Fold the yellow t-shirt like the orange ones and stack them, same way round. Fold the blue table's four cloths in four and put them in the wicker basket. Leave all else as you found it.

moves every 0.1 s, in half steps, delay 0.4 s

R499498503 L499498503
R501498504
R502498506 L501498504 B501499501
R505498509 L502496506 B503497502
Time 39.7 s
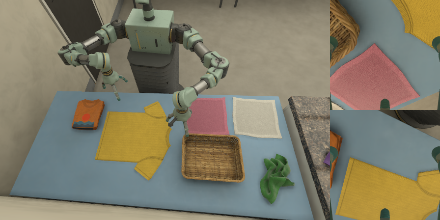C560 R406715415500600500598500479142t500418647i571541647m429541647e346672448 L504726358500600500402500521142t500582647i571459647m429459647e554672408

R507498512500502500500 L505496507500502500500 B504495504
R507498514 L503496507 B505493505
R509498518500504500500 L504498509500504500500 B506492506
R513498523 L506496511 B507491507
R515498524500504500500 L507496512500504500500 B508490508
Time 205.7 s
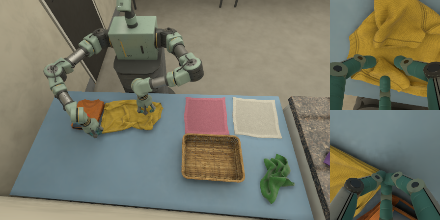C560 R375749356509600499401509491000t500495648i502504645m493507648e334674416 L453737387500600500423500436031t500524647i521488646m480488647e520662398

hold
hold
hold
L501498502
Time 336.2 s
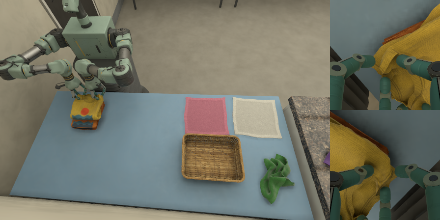C560 R335737422499599484506516599040t500470646i524514646m476514646e268666421 L368736419499599484494484401041t500530646i524486646m475486646e432668400

Rt500516494i482489491m519489491 Lt500482493i478513488m522513488
R503498501t500493503i508505504m491505504 Lt500512505i516491507m486492507
Rm485509507 Lt500519508i521486510m481486510
Ri515509507 Lt500520507i524484509m478485509
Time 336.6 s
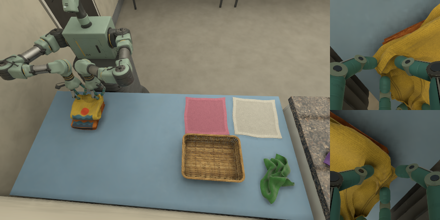C560 R335737422499599484506516599030t500475645i520511645m481511645e268666421 L368736419499599484494484401021t500521644i514492643m485491642e432668400

Rm493504502 L501498504t500506502i509494503m491494503
Rt500499500 Lt500498499i500500499m499500500
Lm503502499
R501498504 L501496504i497502499
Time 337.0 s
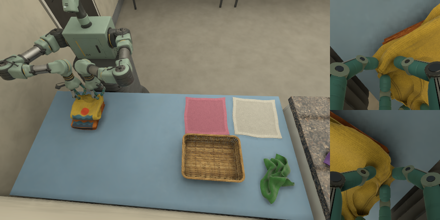C560 R335737422499599484506516599026t500476646i517510645m483510645e269666421 L368736419499599484494484401026t500524646i517490645m483490644e432668400

R500496506503500501500 L502496506502498499500
R501496508504500500500 L503494507504498500500e505496502
R500494511506500500500 L502494512506500500500
R500492513508500499500 L503492514508500499500
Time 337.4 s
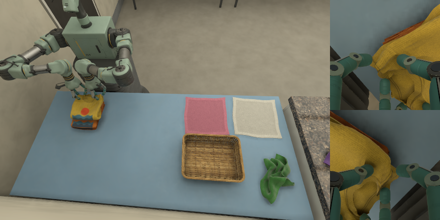C560 R336737422499599484506516599039t500472647i524514647m476514647e269666421 L368736419499599484494484401042t500528647i526485647m474485647e432668400

R500486513 L502488512508500499500
R500480513506500500500 L502482510506500500500
R501470508504500500500 L500472506504500500500
R501458504504500500500 L499462503504500500500
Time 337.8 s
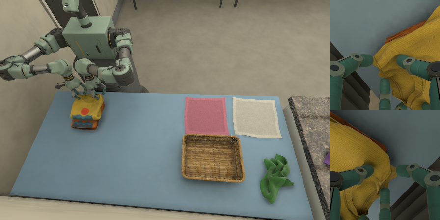C560 R336737423499599486506514599039t500472647i524514647m476514647e269666421 L369736420499599486495486401041t500528647i525486647m475485647e432667401

R502448493 L497452493
R501442480502500499500 L497448482
R498442460 L495444459
R496444439 L493444441
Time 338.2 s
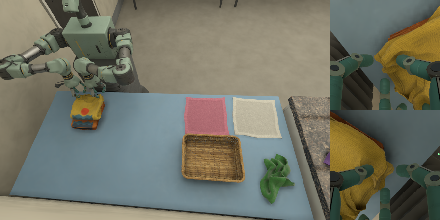C560 R336734425499599490506510599039t500472647i524514647m476514647e268665421 L369733422499599490495490401041t500528647i525486647m475485647e433666401

R494456427502500499500 L492454426
R494468421 L492466422502500499500
R492480422503500501500 L492480422
R492486422503500501500 L492486422504500499500
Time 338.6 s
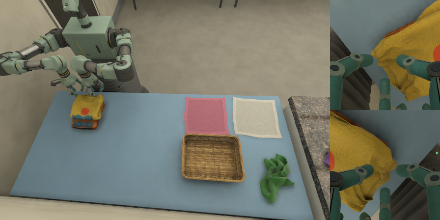C560 R336726422499600491506509599039t500472647i524514647m476514647e267660423 L368726419499600491495491401041t500528647i525486647m475485647e435662402

R493490426 L493490424
R495494429502500499500 L492492428503500501500
R495496436502500499500 L494496434503500501500
R495496442502500499500 L494498445
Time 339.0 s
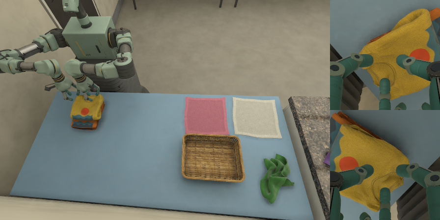C560 R334720408499600493506507600039t500472647i524514647m476514647e266657425 L367720405499600493495493400041t500528647i525486647m475485647e436657403

R498496460 L496498461
hold
hold
hold
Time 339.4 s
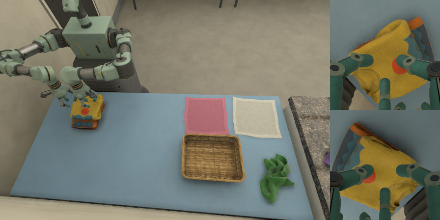C560 R333720397499600494506506600039t500472647i524514647m476514647e268656424 L365719394499600495495495400041t500528647i525486647m475485647e436657403

hold
hold
R500500494506500500500t500496500i504502500m496502500 L500500494507500497500t500504500i503498500m497499500
R499504485515500499500 L499504485515500499500
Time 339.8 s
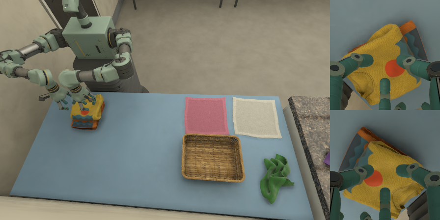C560 R333719393499600495506505600039t500472647i524514647m476514647e269656423 L365719390499600495495495400041t500528647i525486647m475485647e435657403

R498508477525500497500 L498508477525500497500
R498512471531500497500 L498514471531500497500
R496518467537500497500 L498518467537500497500
R496524467542500497500 L498524467541500495500
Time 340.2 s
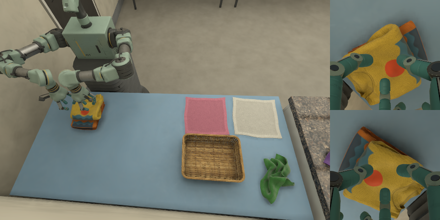C560 R333719393499600495506505600041t500471647i524514647m476514647e269656423 L365719390499600495495495400042t500529647i525485647m475485647e434657403

R496530467545500496500 L499530468545500496500
R498534471545500496500 L498534471545500496500
R499540475539500496500 L497540475538500499500
R499548481529500498500 L497548482530500500500
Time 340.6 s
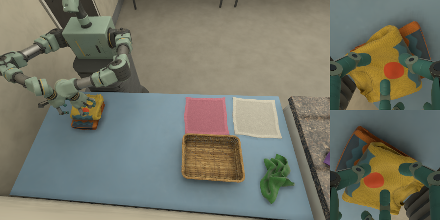C560 R332722388501599513506487599048t500468647i528516647m472516647e273658421 L364722385502599513495513401048t500532647i528484647m472484647e430659402

R500550487521500499500 L500550487521500499500
R500552494515500499500 L502552493516500498500
R499546498510500498500 L501546497
R501540504 L501542502
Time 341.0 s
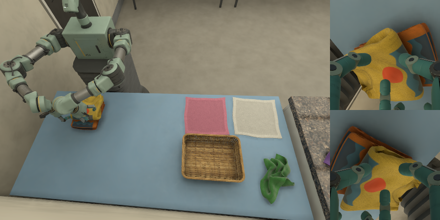C560 R332728384504593537505463593048t500468647i528516647m472516647e282663416 L364728380504593537495537407048t500532647i528484647m472484647e420665400

R500532506 L500532506
R500526506 L502526506
L502514506
hold
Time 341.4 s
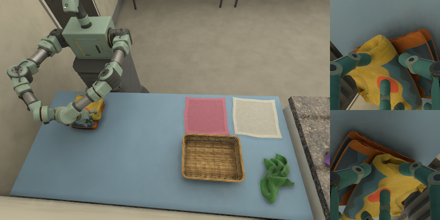C560 R332736382504589545504455589048t500468647i528516647m472516647e288669413 L364736379505589545496545411048t500532647i528484647m472484647e414671399

hold
hold
R501498504
hold
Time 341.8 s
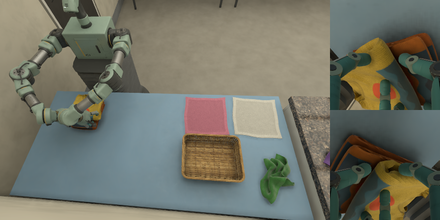C560 R332740383504589545504454589048t500468647i528516647m472516647e288673412 L364740379505589545496545411048t500532647i528484647m472484647e414674399

R501500504t500505500i495497500m505497500 L501500504t500495500i496503500m506503500
R502502506 L502502506
Rt500505500 Lt500495500i496503500
R503502507t500505500i495497500m505497500 L502502506t500495500i495503500m506503499
R503502507t500505500i495497500m505497500 L502502506t500495500m506503499
R503504507t500505500m505497500 L503504507t500495500i495502500
R502504506t500505500i495497500m505497500 L503504507t500495500i495503500m505503500
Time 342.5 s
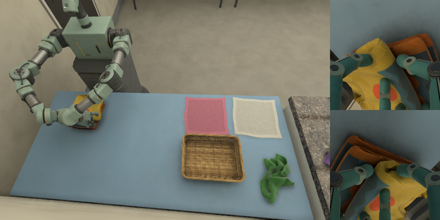C560 R332741383505589545504455589039t500472647i524514647m476514647e288673412 L364741380505589545496545411039t500528647i525486647m476487647e414675399

R502504506t500505500i495497500m505497500 L503504507t500495500i495503500
R503504507t500505500i495497500m506497499 L502504506t500495500i495503500m504503500
R503504507t500505500i495497500m506497499 L502504506t500495500i495503500m505503500
R503504507t500505500i495497500m506496499 L502504506t500495500i495503499m506503499
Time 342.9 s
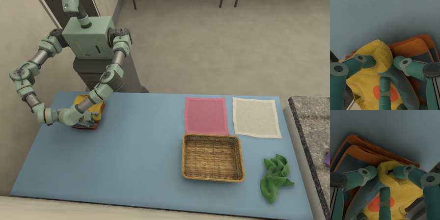C560 R332741383505589545504455589029t500478647i519511647m480511647e288674412 L364741380505589545496545411029t500522647i520488647m481489647e414675399

R502506506t500505500i494497499m506496499 L503504507t500495500i494503499m506503499
Rt500506500i494497499m506496499 Lt500495500i494504499m507504499
R500504504t500506500i494497499m502499499 Lt500494500m507504499
Rt500506499i494497499 Lt500496499i494504499m503501498
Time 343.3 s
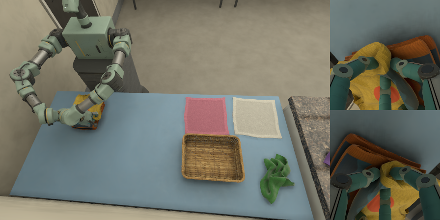C560 R333742384505589545504455589019t500483647i515508647m484510647e288674412 L364742381505589545496545411019t500516647i516491647m484491648e415676399

Rt500507499i494496499 Lt500492496i489507494m513507493
Rt500502499i493496499 Lt500479488i474516482m528516481
Rt500514492i483490489m517489490 Lt500470479i464523467m539523467
Rt500526483i470481474m532480477 L501502504t500469478i462524464m540523463
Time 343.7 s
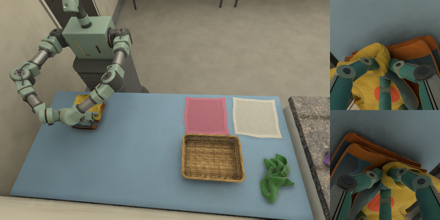C560 R333742384505589545504455589013t500488648i511507648m485510648e288675412 L364743381504589545496545411014t500513648i513491648m485492649e415676399

Rt500534475i462477460m540476464
Rm537478466
Rt500532477i463477462m536478467
hold
